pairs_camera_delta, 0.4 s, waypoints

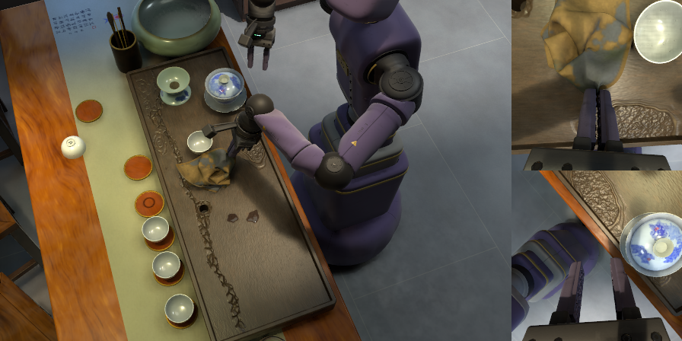R 5 -266 1425, -6 81 58, -97 -19 16, 26. L -57 -49 1423, -37 51 77, -20 -86 47, 2. Camera 1287, 0 -49 -87

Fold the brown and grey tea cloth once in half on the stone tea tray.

R: position x=+21 y=+63 z=+3 rotation rx=+0.6 ry=+0.3 rz=+0.4 | L: position x=+21 y=+8 z=-91 rotation rx=-0.3 ry=-0.1 rz=-0.5 grip=-2
